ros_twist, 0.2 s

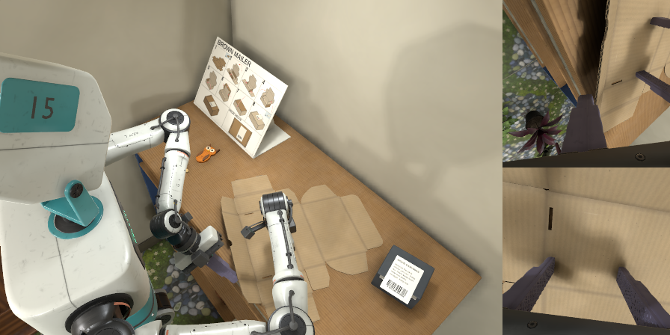R 508 -96 16, 15 -4 -99, 24 97 0, 95. L 339 -102 37, 45 -45 -77, 86 -2 51, 0. Base. Camera 180 -496 979, 32 58 -75, 87 -49 0

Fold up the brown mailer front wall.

right_twist: {linear: {x: 0.000, y: 0.000, z: 0.000}, angular: {x: 0.00, y: 0.00, z: 0.00}}
right_gripper: {position: 0.095}
left_twist: {linear: {x: 0.087, y: 0.123, z: 0.038}, angular: {x: 0.03, y: -0.20, z: 0.09}}
left_gripper: {position: 0.000}
cmd_vel: {linear: {x: 0.000, y: 0.000}, angular: {z: 0.00}}
